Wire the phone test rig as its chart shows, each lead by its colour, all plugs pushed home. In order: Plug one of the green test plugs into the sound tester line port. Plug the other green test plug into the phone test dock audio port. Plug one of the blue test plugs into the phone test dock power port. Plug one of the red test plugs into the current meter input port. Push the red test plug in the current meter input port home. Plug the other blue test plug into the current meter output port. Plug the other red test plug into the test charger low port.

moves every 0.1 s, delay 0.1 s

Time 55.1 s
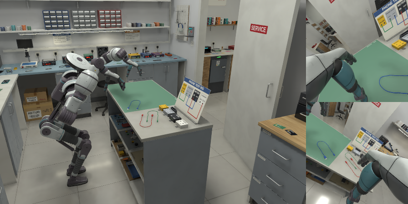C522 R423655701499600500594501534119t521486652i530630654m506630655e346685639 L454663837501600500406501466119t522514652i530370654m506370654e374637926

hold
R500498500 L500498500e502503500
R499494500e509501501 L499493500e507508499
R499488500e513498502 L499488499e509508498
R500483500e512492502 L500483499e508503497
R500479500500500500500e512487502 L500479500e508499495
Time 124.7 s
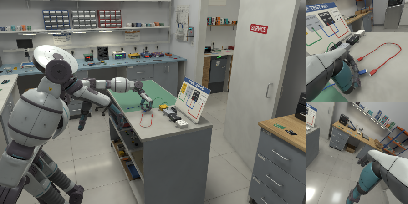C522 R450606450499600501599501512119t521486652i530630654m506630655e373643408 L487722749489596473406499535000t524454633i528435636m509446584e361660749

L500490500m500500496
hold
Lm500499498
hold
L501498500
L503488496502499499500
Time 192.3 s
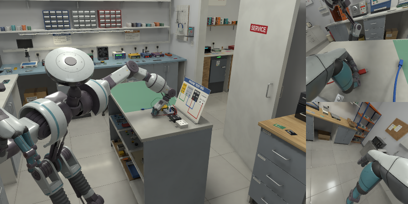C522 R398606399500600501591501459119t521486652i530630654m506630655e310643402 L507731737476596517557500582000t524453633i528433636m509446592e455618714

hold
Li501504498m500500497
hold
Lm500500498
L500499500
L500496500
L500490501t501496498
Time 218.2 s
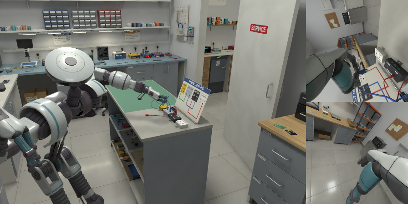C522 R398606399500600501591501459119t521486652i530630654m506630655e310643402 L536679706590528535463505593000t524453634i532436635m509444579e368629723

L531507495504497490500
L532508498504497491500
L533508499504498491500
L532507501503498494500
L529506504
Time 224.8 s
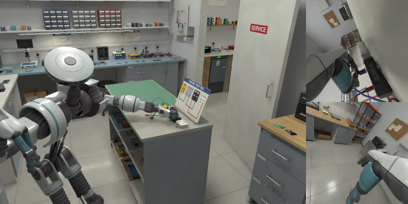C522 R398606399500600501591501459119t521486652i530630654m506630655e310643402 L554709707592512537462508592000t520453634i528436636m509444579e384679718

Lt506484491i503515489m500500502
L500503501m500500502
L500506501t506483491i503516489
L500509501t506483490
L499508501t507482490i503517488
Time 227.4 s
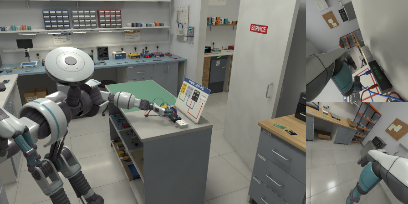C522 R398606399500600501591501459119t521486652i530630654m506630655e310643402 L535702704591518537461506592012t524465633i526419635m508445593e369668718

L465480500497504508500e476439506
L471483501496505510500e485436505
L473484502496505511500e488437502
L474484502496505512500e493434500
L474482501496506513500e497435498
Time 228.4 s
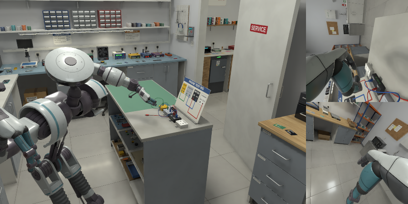C522 R398606399500600501591501459119t521486652i530630654m506630655e310643402 L503685705574565514479503598012t524465633i526419635m508445593e359601714

L464477505496510525500e515445484
L464477506496510527500e524442483
L466478506497510527500
L468478506498510527500
L469479505499510528500
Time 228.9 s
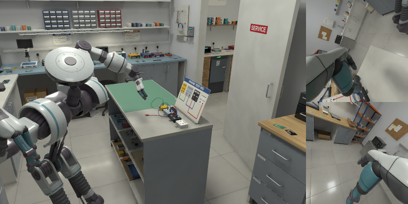C522 R398606399500600501591501459119t521486652i530630654m506630655e310643402 L482674707538593500496502600012t524465633i526419635m508445593e370573705

L470480505500510529500
L470481505501509529500
L471482505502509529500
L472483504503510529500e544475485
L473484504504510529500
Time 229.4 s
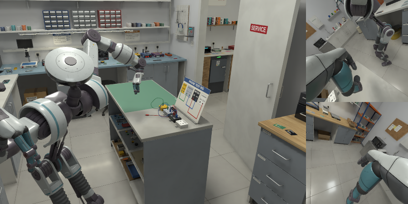C522 R398606399500600501591501459119t521486652i530630654m506630655e310643402 L466665709493600501512500599012t524465633i526419635m508445593e392554696

L476486503504508525500
L481489503503505518500
L486493502502503511500
hold
hold
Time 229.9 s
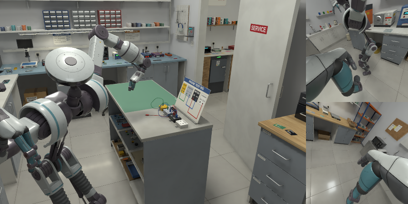C522 R398606399500600501591501459119t521486652i530630654m506630655e310643402 L456660711467594508521499598012t524465633i526419635m508445593e403548690

L500500501500500501500
hold
B501499500
B506494500
B514486501
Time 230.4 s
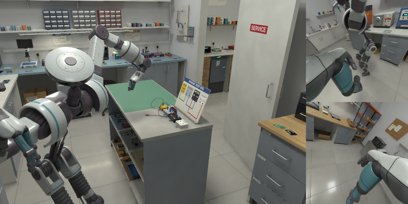C522 R398605399500600501591500459119t521486652i530630654m506630655e311643401 L456660710466594508521500598012t524465633i526419635m508445593e404548689

B521479501
B526473501
B530469501
B532467502
B532467502
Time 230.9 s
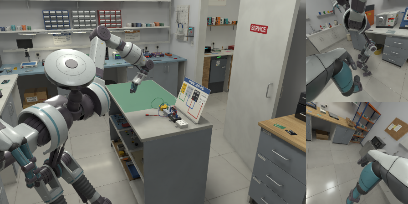C522 R406606379500600501592501460119t521486652i530630654m506630655e318643382 L462660691466594508520499598012t524465633i526419635m508445593e410549671

B530469501
B526474501
B520480501
B513487501
B506494500
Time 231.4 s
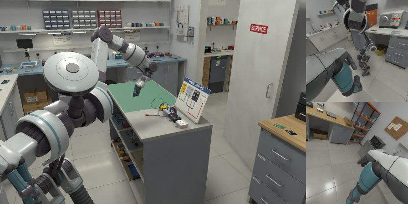C522 R414606361500600501592501460119t521486652i530630654m506630655e325643365 L469660674466594508520499598012t524465633i526419635m508445593e416548654

hold
hold
hold
hold
hold
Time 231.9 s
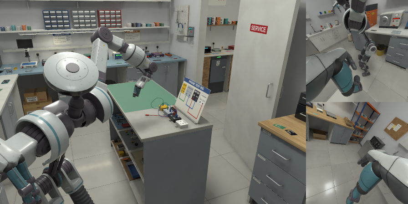C522 R413605363500600501592500460119t521486652i530630654m506630655e325643365 L468660675466594507520500598012t524465633i526419635m508445593e416549654

hold
hold
hold
L505508511
L512516520500500499500
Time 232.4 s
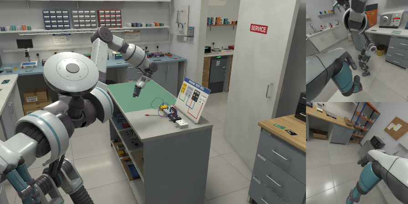C522 R413606362500600501592500460119t521486652i530630654m506630655e325643365 L469661676466594508520499598012t524465633i526419635m508445593e417549655

L518525530
L522531538500500499500
L524534541
L523535541500501499500
L522535540500501498500e525540524
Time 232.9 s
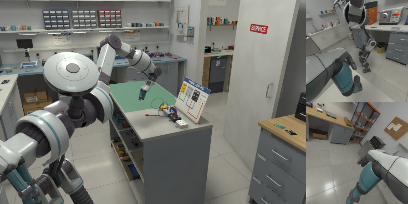C522 R413606362500600501592501460119t521486652i530630654m506630655e325643365 L480677695467594506520501598012t524465633i526419635m508445593e432566667

L522535540e525542523
L523535540e527543520
L523536539501501499500
L523538538501501498500
L522539538
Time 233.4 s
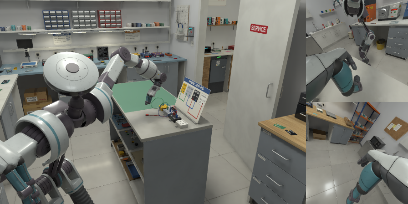C522 R413606362500600501592501460119t521486652i530630654m506630655e325643365 L494698718470595505520502598012t524465633i526419635m508445593e446590678

L520541536
L518541532501500499500
L513535523
L508527514502501499500
L503514506
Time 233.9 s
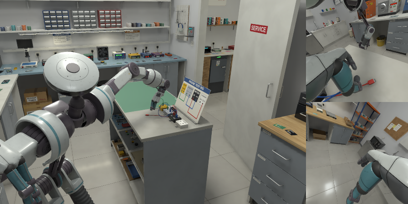C522 R414605363500600501592501460119t521486652i530630654m506630655e325643365 L501715730471596504520502598012t524465633i526419635m508445593e459616681

hold
hold
hold
L496506503500499500500
L491514507500498500500
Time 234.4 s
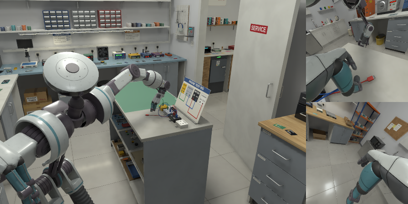C522 R413606362500600501592501460119t521486652i530630654m506630655e325643364 L500717731471596505519500598012t524464633i526419635m508445593e459617681

L488522509500498500500
L488526509501498500500
L492524505
L496518502
L499509501
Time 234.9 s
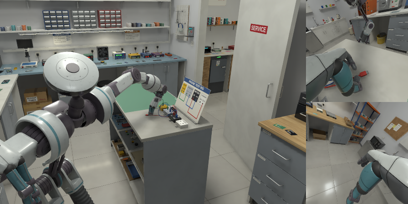C522 R413606362500600501592501460119t521486652i530630654m506630655e325643365 L495729734471596505517500599012t524465633i526419635m508445593e461624682

L500502500500500499500
L500500500
hold
hold
L500501500
L500503500
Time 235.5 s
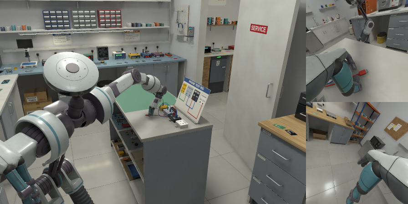C522 R413606362500600501592501460119t521486652i530630654m506630655e325643365 L495729734472596505517500599012t524465633i526419635m508445593e461625682

L500504500
L500505500
L500505500
L500506500
L500505500
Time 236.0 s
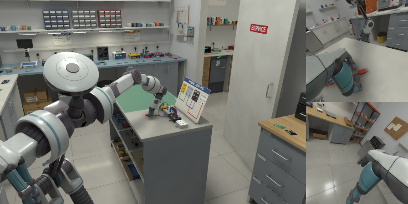C522 R413606362500600501592501460119t521486652i530630654m506630655e325643365 L495731734472596505517500599012t524464633i526419635m508445593e462627682

L500500500
hold
L500500500
L500500500
hold
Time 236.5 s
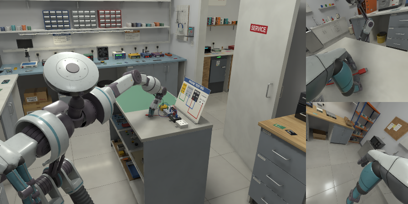C522 R413606362500600501592501460119t521486652i530630654m506630655e325643365 L495731734472596505517500599012t524464633i526419635m508445593e462626682

hold
Lt500498500i500502500
Lt500496500i501505500
hold
Lt500497500i501505500
Li500505500
Lt500498500
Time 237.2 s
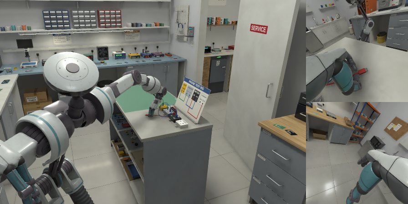C522 R413606362500600501592501460119t521486652i530630654m506630655e325643365 L495731734472596505517500599005t524460633i527425635m508445593e462627682

Lt499497500i500505500
Lt500496500i501505500
Lt500496500i501505500
Lt500496500i500505500
Lt500496500i500503500
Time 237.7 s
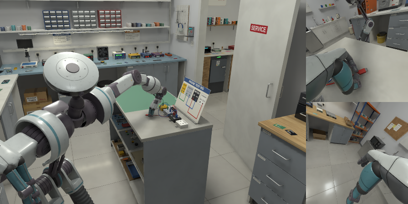C522 R413606362500600501592501460119t521486652i530630654m506630655e325643365 L495731734472596505517500599000t524456633i528433635m508445593e462627682

Lt500496500i500502500
Lt500500499
Lt500497498i501505498m500500498
Lm500500496
hold
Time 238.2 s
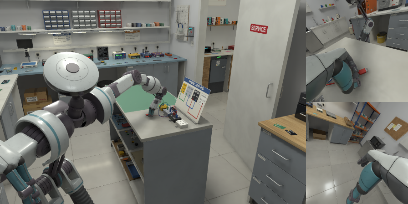C522 R413606362500600501592501460119t521486652i530630654m506630655e325643365 L495731734472596505517500599000t524454633i528435636m508445591e462627682

Lt501496498i501505497m500500496
Lt501495498m500500496
Lm500500496
Lm500500496
hold
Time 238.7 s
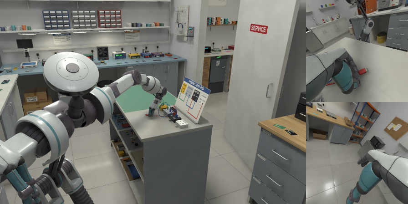C522 R413606362500600501592501460119t521486652i530630654m506630655e325643365 L495731734472596505517500599000t524454633i528435636m508445585e462626682

Lm500500496
hold
Lm500500496
hold
hold
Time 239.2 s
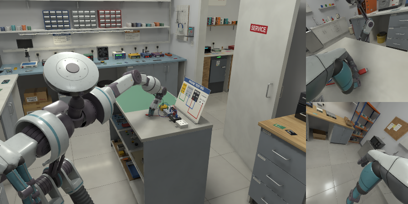C522 R413606362500600501592501460119t521486652i530630654m506630655e325643365 L495731734472596505517500599000t524454633i528435636m508445579e462626682

L500499500
L500496500
L500492500
L500485500
L500480500
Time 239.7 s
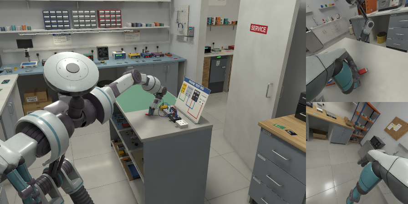C522 R413606362500600501592501460119t521486652i530630654m506630655e325643364 L495728734472596505517500599000t524454633i528435636m508445579e461624682

L500480500
L500485500
L500492500
hold
hold
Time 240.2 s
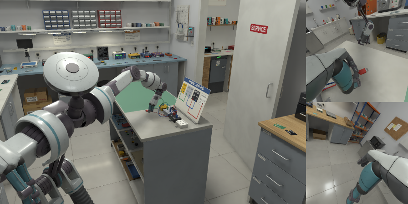C522 R413606362500600501592501460119t521486652i530630654m506630655e325643364 L495721734472596505517500599000t524454633i528435636m508445579e460619682

hold
L500496487500498499500
L500492473500496497500
L501486465499490492500t501494497i501506496m500499500
L502484462499484487500t501493497i501507496
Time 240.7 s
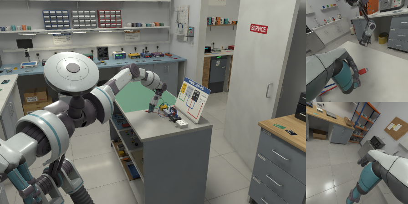C522 R414605362500600501592501460119t521486652i530630654m506630655e325643365 L496719727474597504513499599000t524454633i528435636m508445579e455607681

L503483464499480483500t501491496i502508495e457450497
L504485467500479482500t501490496i502509495e452455496
L505486470501478482500t501489495i502510494
L507487471502478482500t502488494i502512493
L508487473504479482500t501488494
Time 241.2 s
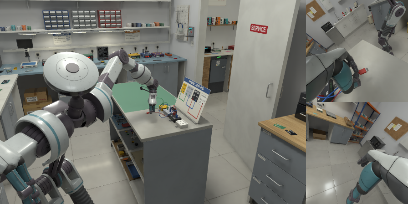C522 R413606362500600501592501460119t521486652i530630654m506630655e325643365 L500711708505600503472499596000t524453633i528435636m508444579e432583678

L509487474505479482500
L510487475506479483500
L510488476508479484500
L511489477509479484500
L513489478510479485500
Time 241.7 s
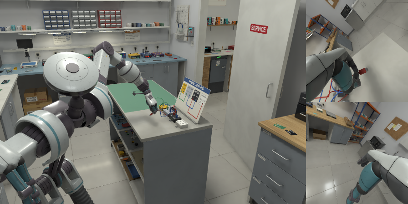C522 R413606362500600501592501460119t521486652i530630654m506630655e325643364 L506705696527594520441499581000t524453634i528435636m508444579e405574674

L514490478511479486500
L516491479513479487500
L517491480514479488500
L518491481514479489500e473544514
L520491482515479491500e492545518
